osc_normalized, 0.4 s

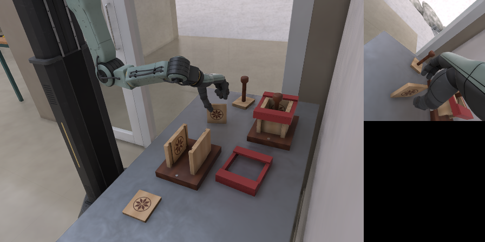R 548 113 108, 25 16 -96, 28 93 23, 65, tips 20 14 149, 31 98 150, 8 98 150, -13 48 80. Base. Camera 878 -772 635, -41 73 -54, 89 44 -9

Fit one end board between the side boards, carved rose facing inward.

[-0.024, 0.010, -0.013, -0.145, -0.227, 0.311, 0.11, 0.000, 0.033, 0.000, 0.000, -0.039, 0.000, 0.000, -0.039, 0.000, 0.000, 0.000, 0.000, 0.000, 0.000, 0.000]
